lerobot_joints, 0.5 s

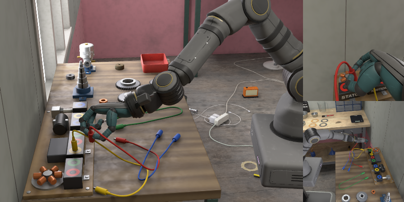R joints 1 35 40 99 57 -31 -16, 598 298 133, 43 59 -69, 89 -40 22, 3, tips 15 27 90, 15 48 92, 6 38 53. Torso joints 504. Camera 371 1163 645, 9 -90 -43, -100 -9 0
{"j1.pos": 0.8, "j2.pos": 34.6, "j3.pos": 40.3, "j4.pos": 98.6, "j5.pos": 56.8, "j6.pos": -31.3, "j7.pos": -15.8, "grip.pos": 4, "thumb_x.pos": 14.7, "thumb_y.pos": 26.8, "thumb_z.pos": 89.9, "index_x.pos": 15.4, "index_y.pos": 47.9, "index_z.pos": 91.6, "middle_x.pos": 5.5, "middle_y.pos": 37.6, "middle_z.pos": 52.7, "t1.pos": 504.3}

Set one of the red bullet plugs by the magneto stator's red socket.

{"j1.pos": -4.7, "j2.pos": 46.8, "j3.pos": 43.0, "j4.pos": 93.4, "j5.pos": 47.7, "j6.pos": -48.5, "j7.pos": 10.3, "grip.pos": 0, "thumb_x.pos": 15.5, "thumb_y.pos": 35.0, "thumb_z.pos": 86.4, "index_x.pos": 17.1, "index_y.pos": 38.7, "index_z.pos": 86.1, "middle_x.pos": 5.5, "middle_y.pos": 37.1, "middle_z.pos": 53.3, "t1.pos": 504.3}
